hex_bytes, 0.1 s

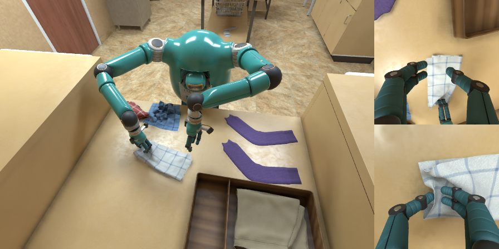R -275 864 567, 4 100 -1, 89 -4 -46, 11, tips 0 -13 140, 12 16 143, -12 16 143. L -10 744 499, -8 98 -17, -43 -18 -88, 36, tips 0 27 146, 12 -26 147, -12 -26 147. Base. Camera 878, -4 77 64, 100 5 0

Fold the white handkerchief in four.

7FD80181D800800800E708007D281F80081981E800816813800800800800800800B65800800800800800800800800800800800800
